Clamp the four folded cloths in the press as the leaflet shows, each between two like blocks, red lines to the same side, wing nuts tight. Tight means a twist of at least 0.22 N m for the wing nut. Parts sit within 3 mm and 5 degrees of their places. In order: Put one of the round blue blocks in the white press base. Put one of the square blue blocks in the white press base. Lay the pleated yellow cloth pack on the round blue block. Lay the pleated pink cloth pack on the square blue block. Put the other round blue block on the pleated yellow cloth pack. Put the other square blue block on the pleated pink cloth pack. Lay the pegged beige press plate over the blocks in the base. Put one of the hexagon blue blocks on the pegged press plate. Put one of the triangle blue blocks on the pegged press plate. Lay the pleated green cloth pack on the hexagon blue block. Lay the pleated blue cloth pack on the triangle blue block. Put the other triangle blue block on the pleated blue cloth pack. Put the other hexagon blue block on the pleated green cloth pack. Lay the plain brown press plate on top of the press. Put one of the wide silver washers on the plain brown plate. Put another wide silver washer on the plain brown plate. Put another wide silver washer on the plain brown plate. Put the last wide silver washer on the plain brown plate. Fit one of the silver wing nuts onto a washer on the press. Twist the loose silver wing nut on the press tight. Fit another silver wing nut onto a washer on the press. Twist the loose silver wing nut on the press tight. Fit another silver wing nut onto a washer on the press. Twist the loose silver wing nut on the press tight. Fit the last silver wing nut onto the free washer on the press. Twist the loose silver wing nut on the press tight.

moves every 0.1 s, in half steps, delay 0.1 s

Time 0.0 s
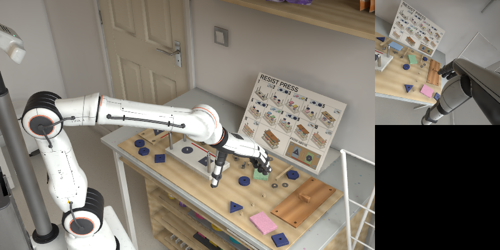C534 R524733522500600500588500547137t521485675i530648677m506649678r482650673l460647646e396650491

hold
B505502504
B518506514
B532510525
R505502505 B542514533
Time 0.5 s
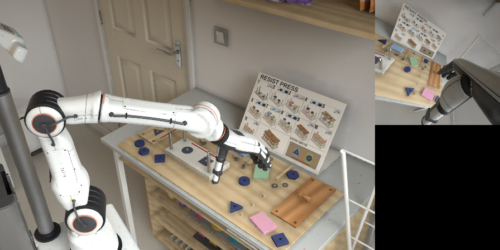C534 R529733536500600500586500551137t521484675i530648677m506649678r482650673l460647646e401650497

B544515534
B536512529
B522507518
hold
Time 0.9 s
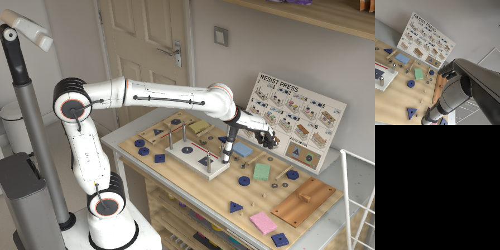C534 R535733557500600499582501557137t521484675i530649677m506649678r482650673l460647646e412650510

hold
hold
hold
hold
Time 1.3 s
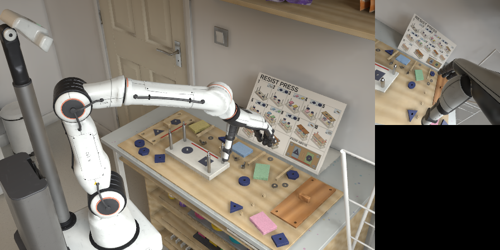C534 R534733556500600500582500557137t521484675i530649677m506649678r482650673l460647646e411650510

hold
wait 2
Ri501500500r500491501l500499501
Ri502500500m502500500r500454496l502475509
Ri503500500m503500500r502415462l507431500
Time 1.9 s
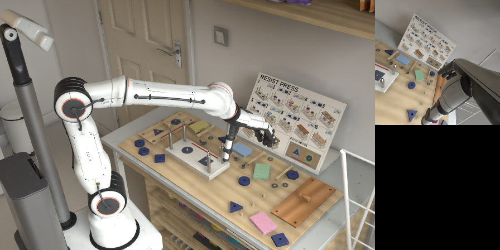C534 R534733556500600500582500557137t521485675i531648677m507649678r482616672l461630653e411650510

Rr503426433l510413463
Rr503461434l507442432
Rr501492466l503480447
Ri501500500r501499491l500500478
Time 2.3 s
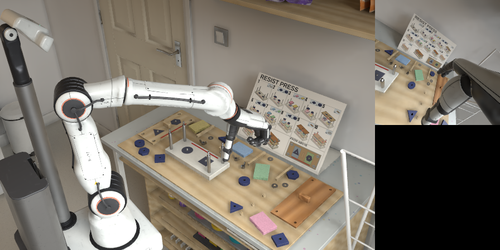C534 R534733556500600500582500557137t521484675i533648677m509649678r486556601l470554592e411650510

Rr500500497l500502494
R500496500t500505501i500492501m500495500r500501494l500502495
R501486504500498500500t500510501i500487501m500489500
R500490510500496500500t500512501i500487500m500488500
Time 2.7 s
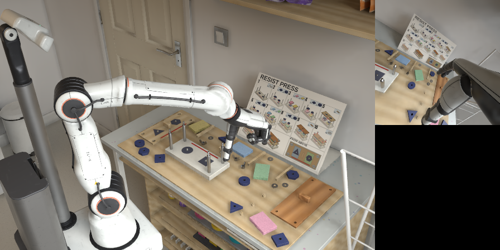C534 R535731557500600500581500558126t522492676i533637678m509641678r486557594l469556585e411650510

R500510514500492500500t500513500i500489500m500488500
R501528516500488500500t500512500i500488500m500488500
R501534516500486500500t500512500i500488500m500488500
R501532516502486500500t500513500i500488500m500488500
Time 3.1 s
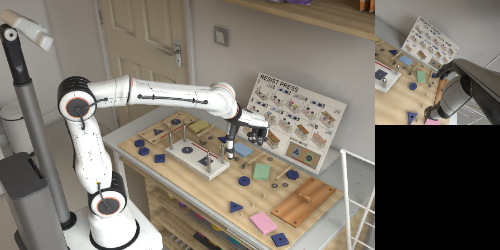C534 R535736560500600499577501564098t522506677i533623678m508627678r486557594l469556585e415650510

R500532514502488500500t500512500i500488500m500488500
R500532514500488500500t500511500i500488500m500488500
R500532514500488500500t500510500i500489500m501488500
R502532514502486500500t500510500i500495500m501490500
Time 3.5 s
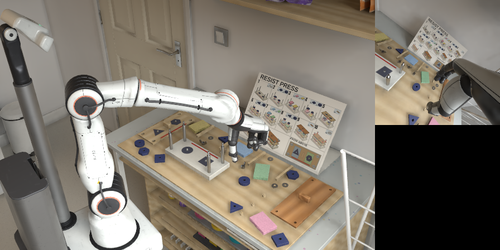C534 R535744564500600499569501572065t522522677i533607678m509610678r486557594l469556585e420650512

R500532514502486500500t500502500i500497500m500495500
R500534514502488500500t500502500m500497500
R501534516502488500500t500499500m500499500
R501532516500488500500t500508499i500496499m500496499r500500497l501500498
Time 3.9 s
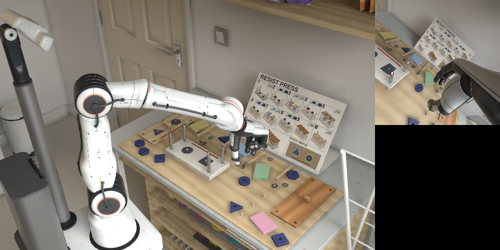C534 R536751567500600500562500578060t522525677i533605678m509606678r486557594l469556585e426650513

R500532514500488500500t500503500i500499500m500499500r500500499l501500500
R500532514502486500500t500507499i500497499m500497499r500500499l501500499
R500532514502486498500t500499500i500502500m500502500r500500501l500500501
R500532514502488498500
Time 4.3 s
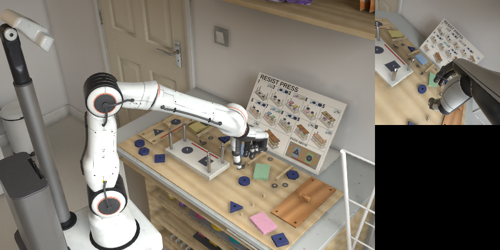C534 R536759570500600499554500584051t522531676i533603677m509603677r486557593l470556584e432651515

R500532514502488500500i500502501m500502501
R500532514500488500500
R500532514500488500500
R500532514502488500500
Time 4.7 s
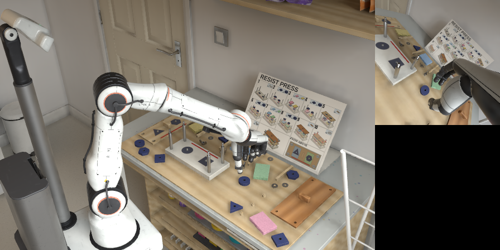C534 R536766574500600499546501589056t522528676i533605678m509605678r486557594l470556584e439652517

R500532514502488500500
R500532514500486500500
R500534514500486500500
R500534512502488500500
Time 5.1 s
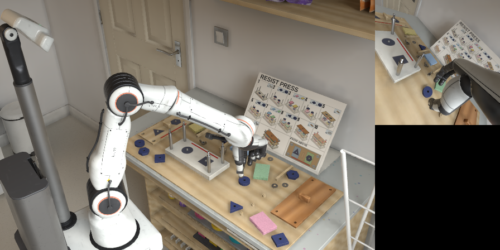C534 R537774577500600499535501594056t522528676i533605678m509605678r486557594l470556584e446654520

R500532512502488500500
R499530508502488500500
R499528504502492500500
R498520502500496500500
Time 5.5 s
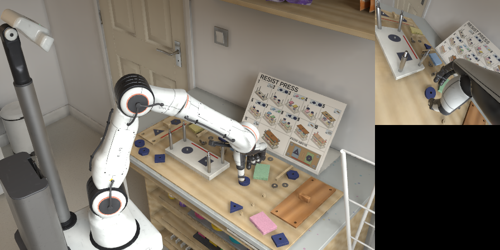C534 R537781579500600500528500596056t522528676i533605678m509605678r486557594l470556584e452656521

R498510500
hold
R500498498502500498500
hold
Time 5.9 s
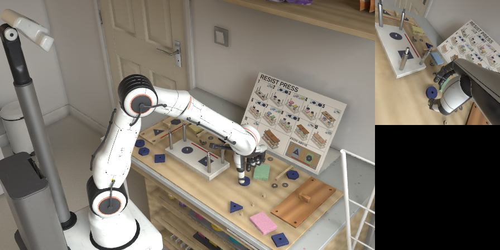C534 R537782580501600500528500596056t522528676i533605678m509605678r486557594l470556584e453657522

hold
R498498498
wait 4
R498496498
hold
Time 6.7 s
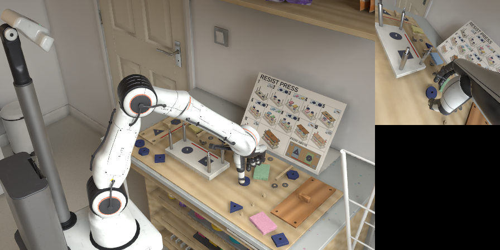C534 R537782579501600500528500596056t522528676i533605678m509605678r486557594l470556584e453657522

R498498498
hold
hold
R502510500
R504522499
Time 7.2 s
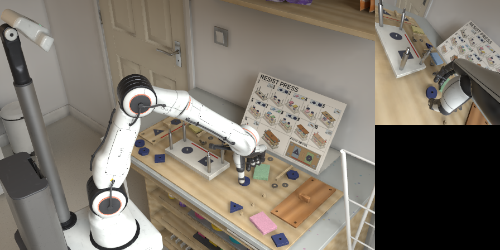C534 R537783579501600500528500596056t522528676i533605678m509605678r486557594l470556584e453657522

R502526500
R500518500500500500500
R500508500
R500502498500500500500
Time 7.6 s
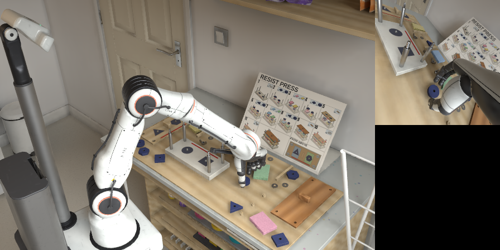C534 R538787580500600500527500596056t522528676i533605678m509605678r486557594l470556584e456658523

hold
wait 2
R498502500
R498506500
R498510500
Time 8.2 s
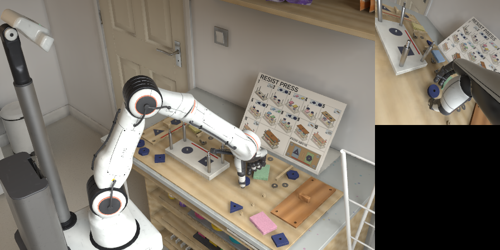C534 R538788580500600500527500596056t522528676i533605678m509605678r486557594l470556584e457659523

R500508498
R498508498
R498498498
hold
